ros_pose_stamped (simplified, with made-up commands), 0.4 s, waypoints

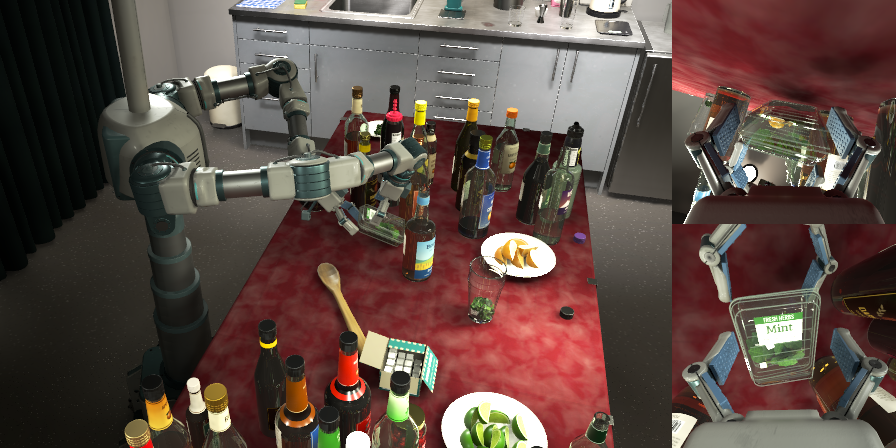R 580 -79 990, -32 24 -92, 33 93 13, 96. L 531 -73 945, 63 -40 -67, 34 91 -23, 92. Camera 215 -1507 1963, 14 81 -57, 98 -17 0
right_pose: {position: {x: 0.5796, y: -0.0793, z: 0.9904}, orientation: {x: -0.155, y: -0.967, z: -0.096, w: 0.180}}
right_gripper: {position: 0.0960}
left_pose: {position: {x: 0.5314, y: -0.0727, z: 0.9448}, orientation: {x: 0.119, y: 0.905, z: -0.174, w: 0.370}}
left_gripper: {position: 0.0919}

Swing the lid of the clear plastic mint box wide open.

right_pose: {position: {x: 0.5789, y: -0.0851, z: 0.9769}, orientation: {x: -0.145, y: -0.968, z: -0.082, w: 0.189}}
left_gripper: {position: 0.0831}
